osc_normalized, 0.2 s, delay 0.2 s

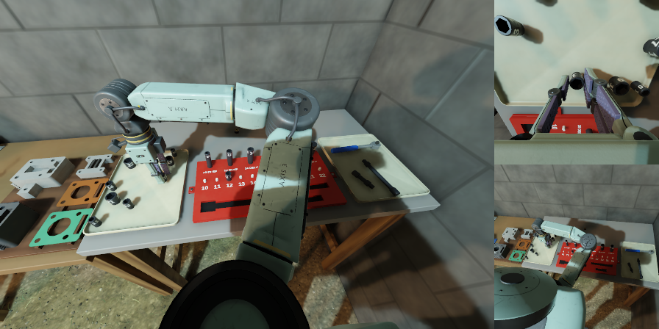R 631 198 35, 0 0 -100, 100 -2 0, 26. Base. Camera 235 -13 461, 68 -11 -73, -16 -99 0

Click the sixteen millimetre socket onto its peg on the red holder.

[0.000, 0.000, 0.000, 0.000, 0.000, 0.000, 1.00, 0.000, 0.000, 0.000]
